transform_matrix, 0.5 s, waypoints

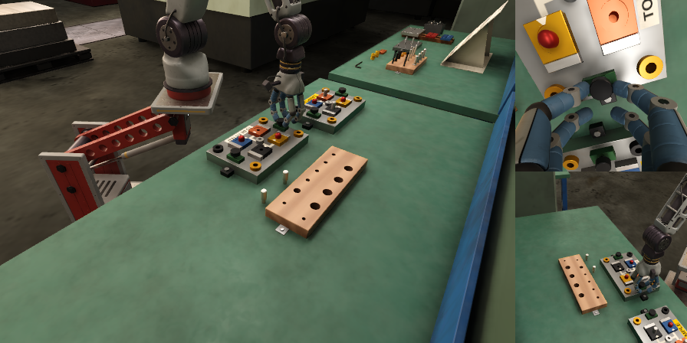R 626 -219 60, 0 0 -100, -62 79 0, 25, tips 18 -20 147, 18 21 147, -18 20 147, -18 -19 147. Base. Camera 553 -1070 503, -1 79 -61, 100 3 2
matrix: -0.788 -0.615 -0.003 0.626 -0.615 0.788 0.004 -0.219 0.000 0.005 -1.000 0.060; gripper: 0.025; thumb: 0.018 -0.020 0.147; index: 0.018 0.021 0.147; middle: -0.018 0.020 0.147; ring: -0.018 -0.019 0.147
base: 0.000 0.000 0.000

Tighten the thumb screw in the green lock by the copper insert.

matrix: -0.953 0.304 -0.006 0.629 0.304 0.953 0.002 -0.236 0.006 0.000 -1.000 0.059; gripper: 0.006; thumb: 0.018 0.007 0.134; index: 0.018 -0.014 0.130; middle: -0.018 -0.012 0.132; ring: -0.018 0.013 0.132
